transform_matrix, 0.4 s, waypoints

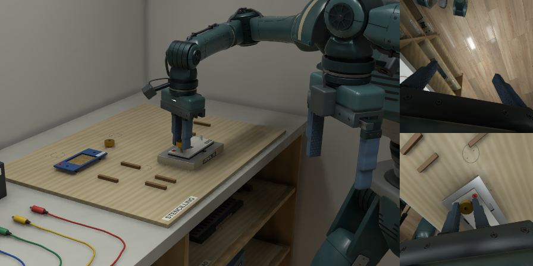R 353 -355 65, 1 -1 -100, 30 -95 1, 25. L 342 238 246, 0 0 -100, 0 100 0, 110. Base. Camera 819 887 567, -36 -87 -34, -93 37 2
right matrix: 0.955 0.297 0.007 0.353 0.297 -0.955 -0.008 -0.355 0.004 0.009 -1.000 0.065; gripper: 0.025
left matrix: -1.000 -0.001 0.000 0.342 -0.001 1.000 0.000 0.238 0.000 0.000 -1.000 0.246; gripper: 0.110
base: 0.000 0.000 0.000

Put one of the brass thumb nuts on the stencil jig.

right matrix: 0.955 0.297 0.011 0.353 0.297 -0.955 -0.009 -0.355 0.008 0.012 -1.000 0.056; gripper: 0.015
left matrix: -1.000 -0.001 0.000 0.342 -0.001 1.000 0.000 0.238 0.000 0.000 -1.000 0.245
